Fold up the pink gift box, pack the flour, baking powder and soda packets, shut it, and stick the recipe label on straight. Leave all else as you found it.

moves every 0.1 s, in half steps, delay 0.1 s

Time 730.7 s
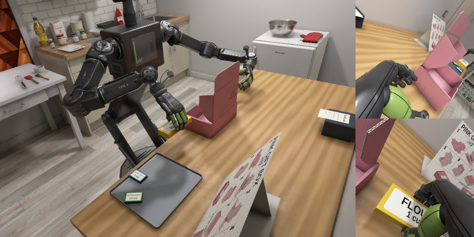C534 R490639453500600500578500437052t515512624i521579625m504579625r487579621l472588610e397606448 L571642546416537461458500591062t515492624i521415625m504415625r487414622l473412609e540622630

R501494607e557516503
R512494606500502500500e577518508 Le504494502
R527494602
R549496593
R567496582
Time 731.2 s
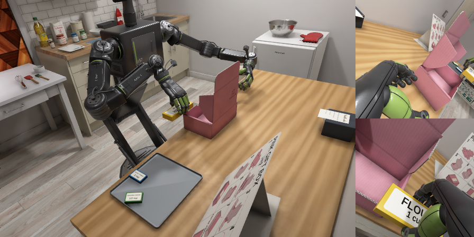C534 R494638481500600499577500436052t515512624i521579625m504579625r487579621l472588610e415611450 L571642546416537461458500591062t515492624i521415625m504415625r487414622l473412609e541621630

R579498570
R585498559502498501500
R593504541e586492542
R597512523
R584536508
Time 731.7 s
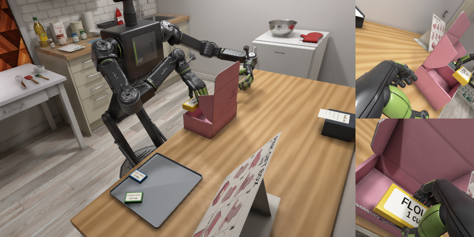C534 R518639497499600500577501437052t515512624i521579625m504579625r487579621l472588610e444614461 L571642546416537461458500591062t515492624i521415625m504415625r487414622l473412609e541621630

R564564500
R536588494
R515594491e489538515
R501570494e486528507
R497536497e492514503
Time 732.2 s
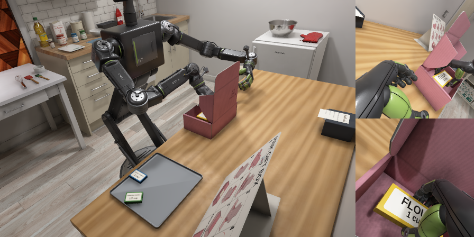C534 R531659497498600500577501437052t515512624i521579625m504579625r487579621l472588610e449620469 L571642546416537461458500591062t515492624i521415625m504415625r487414622l473412609e541621631

R496518498e497508503
R496516498e497508503
R496518498e497508503
R496516498e498506504
R496508498
